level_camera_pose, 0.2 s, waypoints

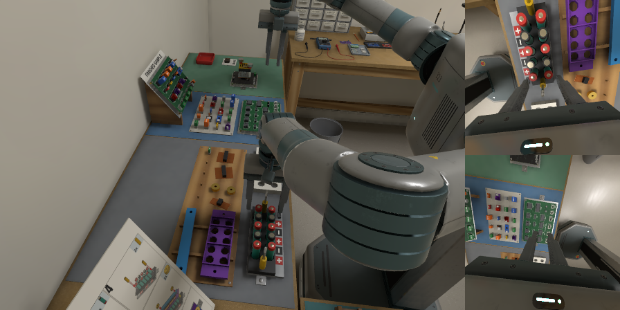R 159 434 1000, -1 100 -1, 99 1 -11, 28. L 106 623 492, 0 100 -1, -99 0 11, 75. Base. Camera 669, 2 67 75, 100 -3 0
R540609500499600499599501489028 L526656373500600499401500511075 B500500500

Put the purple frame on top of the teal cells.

L526656373499600500401500511076
